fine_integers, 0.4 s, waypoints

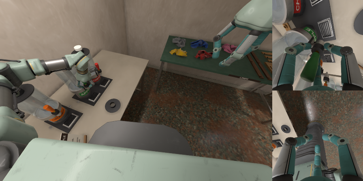R 384 -252 1352, 0 0 -100, -82 -58 0, 32, tips 0 -24 147, 21 12 146, -21 12 146. L 494 424 1005, 3 32 -95, -9 -94 -32, 40, tips 0 29 146, 24 -15 147, -24 -13 146. Base. Camera 100 8 1529, 58 6 -81, 10 -100 0
38408,-25162,135199,-27904,14402,0,3198,0,-2447,14673,2051,1190,14641,-2058,1192,14632,49352,42417,100471,-28143,1290,-192,3992,0,2861,14650,2396,-1482,14679,-2351,-1347,14639,0,0,0

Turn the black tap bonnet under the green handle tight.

38336,-25141,135229,-27907,14402,-7,3190,0,-2446,14671,2082,1199,14651,-2001,1282,14575,49404,42411,100442,-27468,-6039,1039,4248,0,2977,14651,2524,-1531,14732,-2448,-1398,14641,21,-2,-2
